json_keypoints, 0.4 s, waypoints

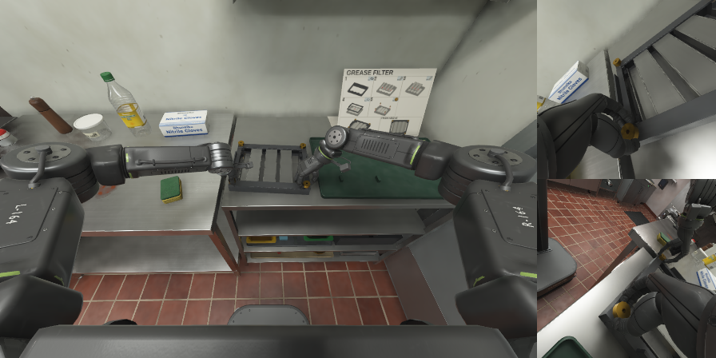R 537 -140 54, 1 -11 -99, -15 98 -11, 22, tips 13 21 105, 20 56 105, 5 56 105, -8 34 56, -18 33 50. L 554 135 54, -11 -3 -99, -97 -22 11, 24, tips 13 -22 104, 20 -56 105, 5 -60 105, -9 -33 55, -18 -33 50. Base. Head 0 50. Camera 132 0 574, 63 0 -77, 0 -100 0
{"right": {"points": [535.4, -126.2, 173.6, 540.1, -160.7, 56.8, 533.9, -119.0, 51.9], "thumb": [13.0, 20.9, 104.6], "index": [20.1, 56.4, 105.3], "middle": [5.3, 55.7, 105.3], "ring": [-8.1, 34.0, 55.6], "little": [-17.9, 33.1, 50.0]}, "left": {"points": [566.7, 138.4, 173.5, 532.3, 130.1, 56.8, 574.9, 139.9, 51.8], "thumb": [12.6, -21.6, 104.3], "index": [20.1, -56.4, 105.2], "middle": [4.7, -59.9, 105.1], "ring": [-8.7, -33.4, 55.0], "little": [-18.0, -32.7, 50.3]}, "base": [0.0, 0.0, 0.000], "head": [0.000, 0.880]}

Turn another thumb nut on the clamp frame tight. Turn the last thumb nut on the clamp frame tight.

{"right": {"points": [537.0, -125.9, 172.5, 536.6, -152.1, 54.7, 536.6, -126.1, 51.8], "thumb": [13.3, 36.3, 100.4], "index": [19.3, 50.3, 103.9], "middle": [5.3, 49.7, 103.1], "ring": [-8.1, 34.0, 52.6], "little": [-17.4, 33.1, 47.6]}, "left": {"points": [566.8, 135.8, 171.5, 540.6, 133.8, 53.7, 567.3, 135.9, 50.8], "thumb": [13.3, -28.9, 102.5], "index": [19.1, -53.9, 104.2], "middle": [4.7, -55.0, 104.1], "ring": [-8.7, -33.4, 52.0], "little": [-17.5, -32.7, 48.3]}, "base": [0.0, -0.2, 0.000]}
